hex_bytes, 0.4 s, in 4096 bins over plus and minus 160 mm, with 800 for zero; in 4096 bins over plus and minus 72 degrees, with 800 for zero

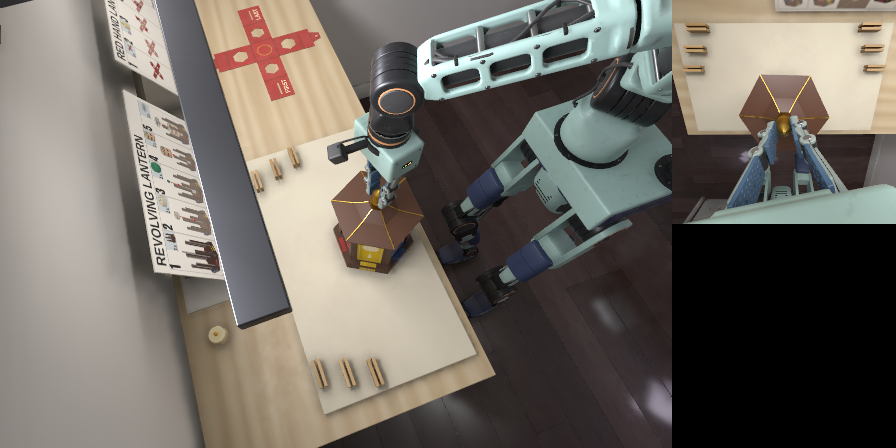R 63 658 365, -1 100 0, -57 0 82, 24. Base. Camera 893, -2 91 42, 100 3 0

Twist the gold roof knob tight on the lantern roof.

8007FE7F08028034BCBF8800800800
